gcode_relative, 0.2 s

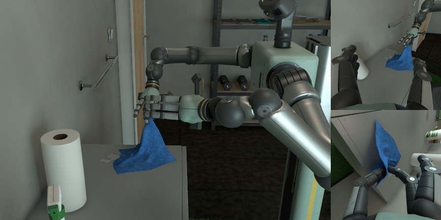R 577 67 978, 7 68 -73, 25 69 68, 0, tips 0 -7 143, 23 78 145, 0 10 145, -23 83 143. L 481 399 1172, 67 -71 -23, -74 -62 -27, 126, tips 0 76 145, 23 -74 147, 0 -74 147, -23 -74 147. Camera 451 1320 1527, 4 -93 -37, -100 -4 0

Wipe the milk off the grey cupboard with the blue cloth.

T1 G91 G1 X16.6 Y13.7 Z24.6 A1.4 B1.7 C-7.4 S0.0
T1 M100 (thumb) 0.0 1.0 -1.0
T1 M100 (index) 0.0 -1.0 1.2
T1 M100 (middle) 0.0 -2.0 -1.0
